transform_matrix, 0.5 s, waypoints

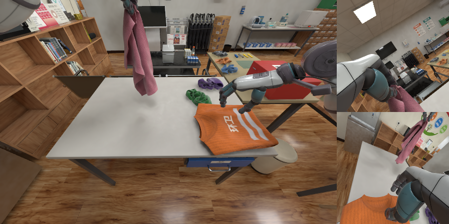R 571 -271 1036, 5 8 -100, 50 86 9, 52, tips 21 22 153, 29 94 154, 6 95 155. L 776 129 1335, 56 -10 -82, -81 14 -57, 1, tips 18 -45 153, 29 -66 156, 6 -67 154. Base. Head 0 46. Camera 228 0 1355, 70 0 -72, 0 -100 0
right matrix: -0.864 0.501 0.048 0.571 0.503 0.861 0.081 -0.271 -0.001 0.094 -0.996 1.036; gripper: 0.052; thumb: 0.021 0.022 0.153; index: 0.029 0.094 0.154; middle: 0.006 0.095 0.155
left matrix: -0.172 -0.810 0.560 0.776 -0.985 0.143 -0.096 0.129 -0.003 -0.568 -0.823 1.335; gripper: 0.001; thumb: 0.018 -0.045 0.153; index: 0.029 -0.066 0.156; middle: 0.006 -0.067 0.154
base: 0.000 0.000 0.000
head: -0.001 0.800

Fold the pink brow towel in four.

right thumb: 0.021 0.021 0.153; middle: 0.006 0.095 0.154
left matrix: -0.172 -0.815 0.553 0.786 -0.985 0.143 -0.096 0.129 -0.001 -0.561 -0.828 1.335; gripper: 0.000; thumb: 0.024 -0.075 0.141; index: 0.029 -0.042 0.146; middle: 0.007 -0.060 0.150
